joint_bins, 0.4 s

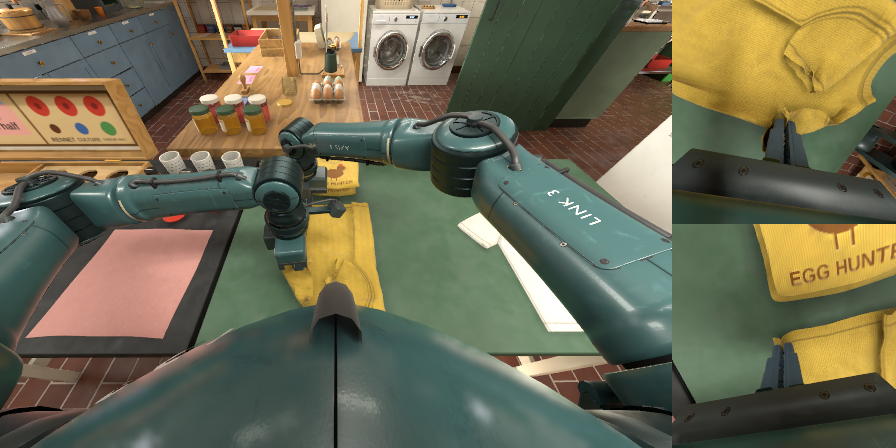R joints 89 -8 -107 52 -84 72 59, 539 79 25, 9 3 -100, 2 -100 -3, 3. L joints 74 32 -84 121 77 -95 5, 345 78 53, -1 1 -100, -99 -12 1, 4. Torso joints 359. Base. Head 0 50. Camera 106 0 463, 64 0 -77, 0 -100 0

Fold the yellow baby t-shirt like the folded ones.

132 142 134 144 131 124 129 11 141 118 136 129 150 115 94 13 128 128 128 128 128 128
